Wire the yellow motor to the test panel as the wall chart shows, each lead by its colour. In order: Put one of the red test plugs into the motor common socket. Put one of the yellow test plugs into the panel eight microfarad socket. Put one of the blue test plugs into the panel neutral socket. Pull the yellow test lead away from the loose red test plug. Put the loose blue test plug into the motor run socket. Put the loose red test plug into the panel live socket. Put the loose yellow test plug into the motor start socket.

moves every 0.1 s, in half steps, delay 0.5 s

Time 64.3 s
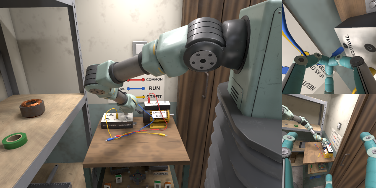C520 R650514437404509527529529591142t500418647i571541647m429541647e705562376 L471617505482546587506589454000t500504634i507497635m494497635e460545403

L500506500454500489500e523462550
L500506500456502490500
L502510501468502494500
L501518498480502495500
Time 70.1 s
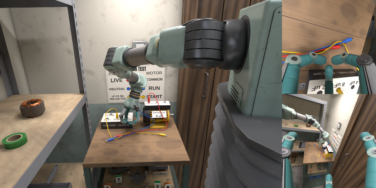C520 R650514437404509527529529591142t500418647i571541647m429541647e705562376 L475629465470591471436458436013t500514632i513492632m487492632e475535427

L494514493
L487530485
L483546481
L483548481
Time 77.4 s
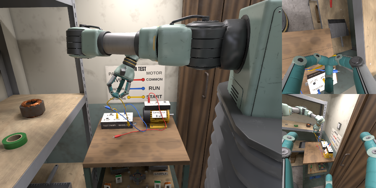C520 R650514437404509527529529591142t500418647i571541647m429541647e705562376 L466577439455585472421448468000t500504635i507496635m493496635e451515399

L471586467490512498500
L479588470495512496500
L481590474498512495500
L486592478503512495500
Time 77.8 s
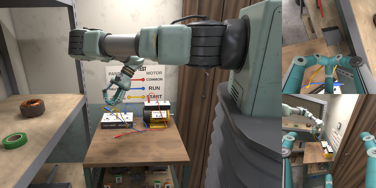C520 R650514437404509527529529591142t500418647i571541647m429541647e705562376 L459585433447576463423439484000t500504635i507496635m493496635e452517400

L490594480505512494500
L492594483508512493500e507520512
L494594484510512494500
L497594488515514492500
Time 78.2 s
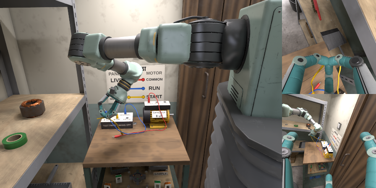C520 R650514437404509527529529591142t500418647i571541647m429541647e705562376 L454599428445574462422438492000t500504635i507496635m493496635e452521400

L498592490518514491500
L500584491520512490500
L501576494520512490500
L502564496519510489500
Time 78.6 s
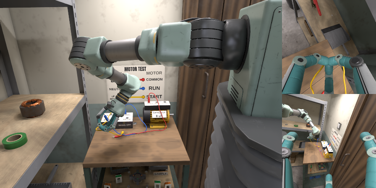C520 R650514437404509527529529591142t500418647i571541647m429541647e705562376 L452614425445577466419441496000t500504635i507496635m493496635e453524401

L502550496516508490500
L501532498
hold
hold
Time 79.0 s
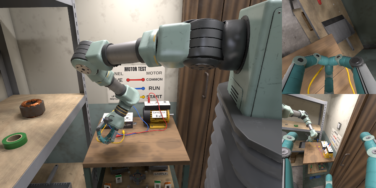C520 R650514437404509527529529591142t500418647i571541647m429541647e705562376 L452628425447582477417445497000t500504635i507496635m493496635e454528401

hold
hold
hold
hold
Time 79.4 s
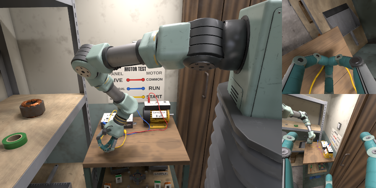C520 R650514437404509527529529591142t500418647i571541647m429541647e705562376 L452636425450585485414449496000t500504635i507496635m493496635e454530401

hold
hold
hold
hold
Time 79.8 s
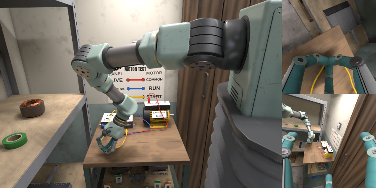C520 R650514437404509527529529591142t500418647i571541647m429541647e705562376 L452637425451586486414450496000t500504635i507496635m493496635e454530401

Le499510493
Le496514485
hold
Le494516480
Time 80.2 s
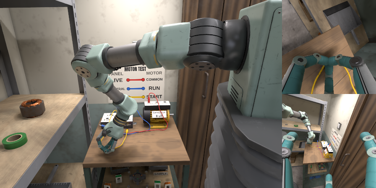C520 R650514437404509527529529591142t500418647i571541647m429541647e705562376 L452637425451586486414450496000t500504635i507496635m493496635e454530401

Le496520480
hold
Le496518480
Le498520481
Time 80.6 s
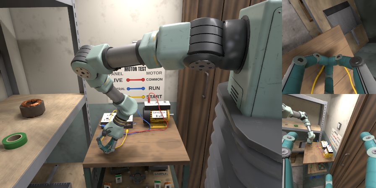C520 R650514437404509527529529591142t500418647i571541647m429541647e705562376 L452637425451586486414450496000t500504635i507496635m493496635e453531399

Le497522479
L502498496e498520481
Le499524479
Le499524479
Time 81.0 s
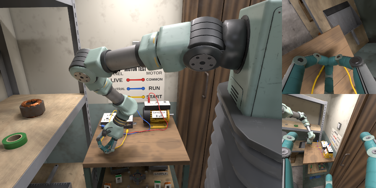C520 R650514437404509527529529591142t500418647i571541647m429541647e705562376 L452637425451586486414450496000t500504635i507496635m493496635e452533397

Le499526478
Le499524475
Le500528476
Le502534472
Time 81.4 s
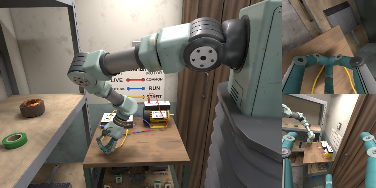C520 R650514437404509527529529591142t500418647i571541647m429541647e705562376 L452637425451586486414450496000t500504635i507496635m493496635e452536393

Le503536470
Le505540467
Le506544463
Le510550460
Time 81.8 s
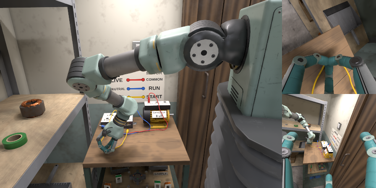C520 R650514437404509527529529591142t500418647i571541647m429541647e705562376 L452637425451586486414450496000t500504635i507496635m493496635e451539389

Le512554457
Le517562455
Le523570451
Le525566456
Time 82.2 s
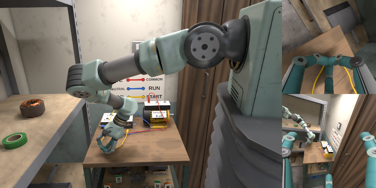C520 R650513437404509527529529591142t500418647i571541647m429541647e705562376 L452637425451586486414450496000t500504635i507496635m493496635e452544385

hold
hold
hold
hold
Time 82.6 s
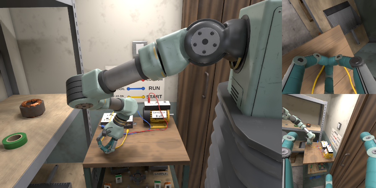C520 R650514437404509527529529591142t500418647i571541647m429541647e705562376 L452637425451586486414450496000t500504635i507496635m493496635e453553378

hold
L501508498m518510484
L502514496t500491491i488507488m512507488
L502514496t500502495i498501494m502501494
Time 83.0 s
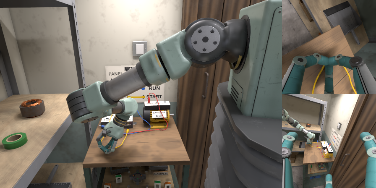C520 R650513437404509527529529591142t500418647i571541647m429541647e705562376 L452637425451586486414450496000t500504635i507496635m493496635e455558374

L504504497t500510497i505497497m495497497
L506488501t500511499i506496499m493496499
L512472503t500509500i506496501m493495501
L516462508503494499500t500503500i503498501m497498501
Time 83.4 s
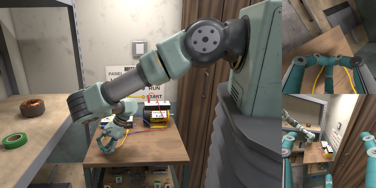C520 R650514437404509527529529591142t500418647i571541647m429541647e705562376 L452638425451586486414450496000t500504635i507496635m493496635e456559374

L521458512505486498500
L526462519509474495500t500499500
L532466526511462494500
L537470535512450493500e518518537
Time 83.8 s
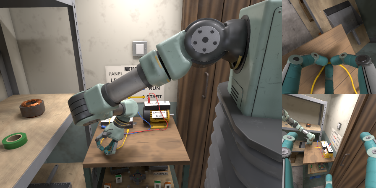C520 R650514437404509527529529591142t500418647i571541647m429541647e705562376 L453638425451586486414450496013t500515633i512493632m487493632e456559374

L540476541515440492500
L542480546515432492500
L541486548515428492500
L541490550511426494500
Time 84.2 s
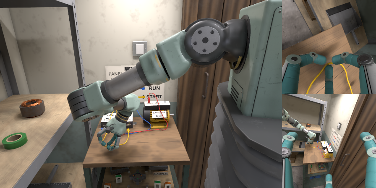C520 R650514437404509527529529591142t500418647i571541647m429541647e705562376 L456632428454587484414451485014t500515632i513492632m486492633e455557377

L541496550509426495500
L540500547506426496500
L537504544505428498500e538520560
L533508538503434499500e539520554
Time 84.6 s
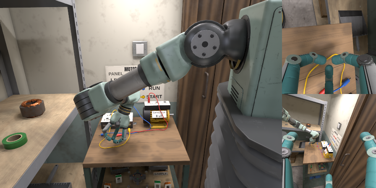C520 R650514437404509527529529591142t500418647i571541647m429541647e705562376 L463629434464590477422457454014t500515632i513492632m486492633e459560384

L528512531502442501500
L521516521500452500500
L514518513499464502500
L510516507500476500500
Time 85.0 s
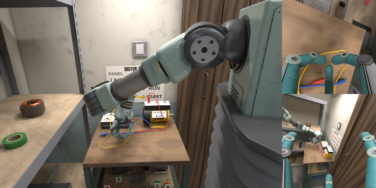C520 R650514437404509527529529591142t500418647i571541647m429541647e705562376 L469630442477592469445461426014t500515632i513492632m486492633e464562393

hold
hold
hold
hold
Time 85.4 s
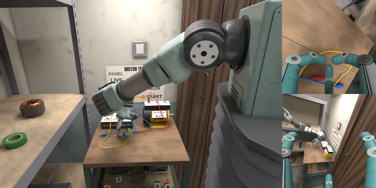C520 R650514437404509527529529591142t500418647i571541647m429541647e705562376 L473632446486592464467461414014t500515632i513492632m486492633e468564399

L503512495500516500500
L504528495499530502500
L507542494499538502500
L508544497499536502500
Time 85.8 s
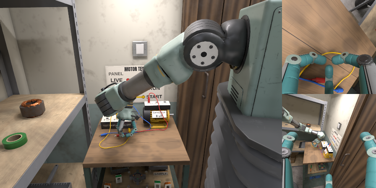C520 R650514437404509527529529591142t500418647i571541647m429541647e705562376 L474634446488592463472461412014t500515632i513492632m486492633e469565400

L505536494
L501524494
L501512494
L500504496
hold
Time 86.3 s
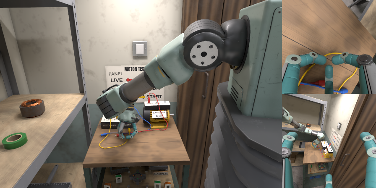C520 R650514437404509527529529591142t500418647i571541647m429541647e705562376 L474637446484592464463461416014t500515632i513492632m486492633e471568399

Lt500496500i497502500m504502500
Lt500495500i496502500
L501500498i496502500m504502500
L501500498t500496500i496502500m504502500
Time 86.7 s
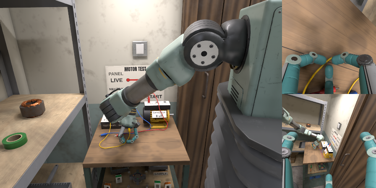C520 R650514437404509527529529591142t500418647i571541647m429541647e705562376 L474642446480592466455460420014t500515632i513492632m487493633e474571398

Lt500496500i496502500m504502500
Lt500496500i496502500m504502500
Lt500495500i496502500m504502500
Lt500495500i496502500m505502500
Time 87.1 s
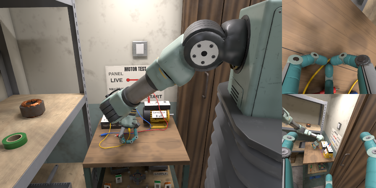C520 R650514437404509527529529591142t500418647i571541647m429541647e705562376 L474642446480592466455461420006t500511632i510494632m490495632e474571398

Lt500494499i495503499m506503499
Lt500493499i496502499m504502499
Lt500493495i492504494m508504494
L498494495t500489491i486507489m514507489
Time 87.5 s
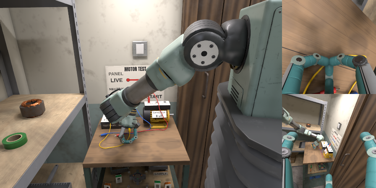C520 R650514437404509527529529591142t500418647i571541647m429541647e705562376 L474642446480592466455461420000t500507633i507496633m493496633e474571398

L498486495t500486487i482510484m518510484
L500470491t500486488e487490494
L500458487e480484491
L501462487
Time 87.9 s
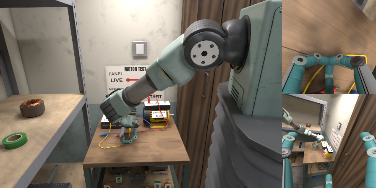C520 R650514437404509527529529591142t500418647i571541647m429541647e705562376 L475642446480592466455461420000t500505636i507496635m493497635e474571398

L501474489
hold
hold
hold
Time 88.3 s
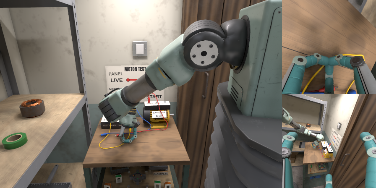C520 R650514437404509527529529591142t500418647i571541647m429541647e705562376 L474639445480592466455461420000t500505635i507497634m493497635e472570397

hold
hold
hold
L502484492
